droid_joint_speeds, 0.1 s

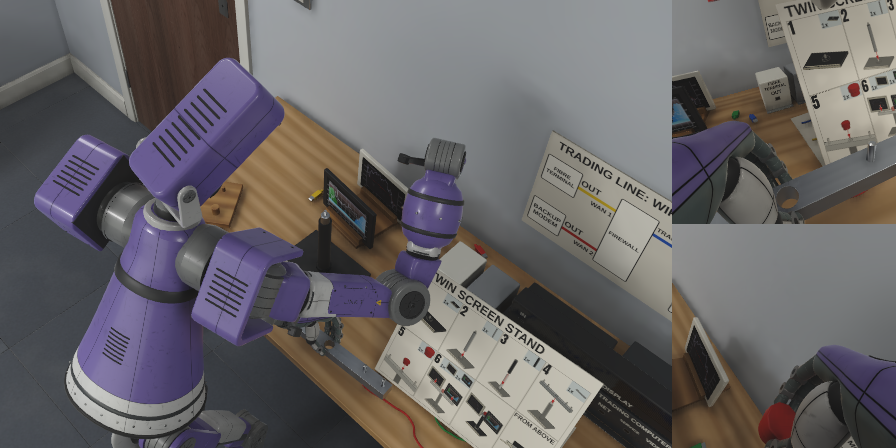R joints 73 39 -8 97 48 -103 3, 561 -317 1101, 0 0 -100, 98 20 0, 30, tips 15 25 124, 23 71 125, 7 70 125, -10 43 56. L joints 42 -11 -90 110 -15 -95 86, 201 -262 880, -8 -37 -93, -98 20 0, 26, tips 16 -27 124, 21 -68 125, 4 -68 125, -13 -67 122. Torso joints 457. Base. Camera -533 -695 2320, 55 32 -77, 54 -84 3

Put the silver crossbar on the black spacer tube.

[0.00, 0.00, 0.00, 0.00, 0.00, 0.00, 0.00, 0.84, 0.010, -0.007, -0.001, 0.000, 0.000, 0.000, 0.000, 0.010, 0.005, 0.000, 0.000, 0.000, 0.03, 0.04, 0.05, 0.07, 0.04, -0.02, -0.04, 0.88, 0.000, 0.000, 0.000, 0.000, 0.000, 0.000, 0.000, 0.000, 0.000, 0.000, 0.000, 0.000, 0.000, 0.000, 0.000, 0.00]
